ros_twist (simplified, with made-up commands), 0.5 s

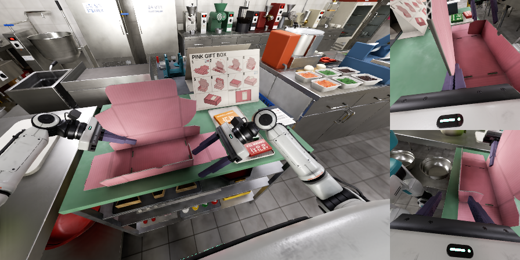R 382 -101 54, 0 78 -62, 100 0 0, 84. L 562 140 46, -1 -83 -56, -100 2 -1, 3. Base. Head -15 46. Camera 148 -22 478, 67 -19 -72, -27 -96 0

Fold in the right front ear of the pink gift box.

right_twist: {linear: {x: 0.042, y: 0.077, z: -0.012}, angular: {x: 0.00, y: 0.01, z: 0.01}}
right_gripper: {position: 0.012}
left_twist: {linear: {x: 0.000, y: 0.000, z: 0.000}, angular: {x: 0.00, y: 0.00, z: 0.00}}
left_gripper: {position: 0.001}
cmd_vel: {linear: {x: 0.000, y: 0.000}, angular: {z: 0.000}}
head: {pan: 0.00, tilt: 0.00}
